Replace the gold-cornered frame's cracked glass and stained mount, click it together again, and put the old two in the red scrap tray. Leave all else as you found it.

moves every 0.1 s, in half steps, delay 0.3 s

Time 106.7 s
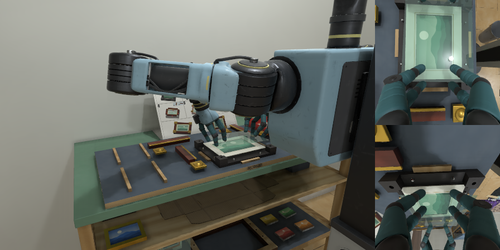C518 R567586477461590478540495409044t519470631i519530631m481530631r481470631e663517481 L526585459536593511540495409044t519530631i519470631m481470632r481530631e467517389

Lm500500499
Rt498499500
hold
hold
hold
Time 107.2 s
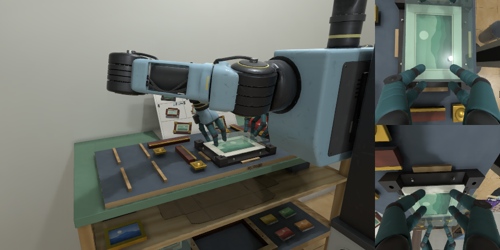C518 R568586477461590478540495409044t519470631i519530631m481530631r481470631e663517481 L526585459536593511540495409044t519530631i519470631m481470631r481530631e467517389

Lm500499501
Ri500501501
R493500495 L506500502
R491502496 L503502503
R487504499t499500500 L500504504
R487504499t500501500 L498506506
R487506499 L498508506m500499501
R490512498 L500512504
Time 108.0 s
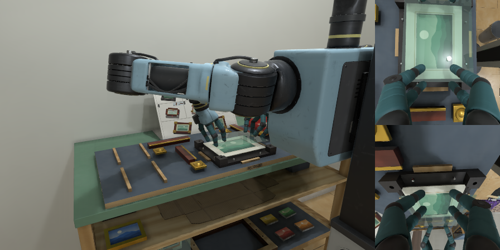C518 R567587478461590478540495409044t518470631i519530631m481530631r481470631e662517481 L525585459536593511541495409044t519530631i519470631m481470631r481530631e467517389

R493518497499500502500 L506516502
R495520496t499500500 L506520500m500499500
R496520494 L508520501
Rt499499500
R495506496 L508506501
